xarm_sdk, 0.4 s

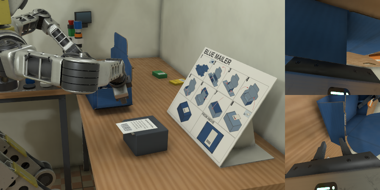R 434 -158 90, 41 57 -71, 12 74 66, 43. L 479 162 26, 61 -9 -79, 15 99 0, 2. Base. Camera -49 -1215 527, 44 82 -35, 88 -47 2
right.set_servo_cartesian([433.7, -157.5, 90.4, 137.3, 13.6, 158.8])
right.set_gripper_position(332)
left.set_servo_cartesian([479.3, 162.4, 25.6, 179.8, 38.1, 171.2])
left.set_gripper_position(19)
base.move(0.0, 0.0, 0.0)

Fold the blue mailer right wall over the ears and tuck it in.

right.set_servo_cartesian([433.5, -143.8, 72.6, 126.7, 16.4, 150.0])
right.set_gripper_position(540)
left.set_servo_cartesian([478.8, 162.9, 21.7, 180.1, 38.0, 171.2])
left.set_gripper_position(0)
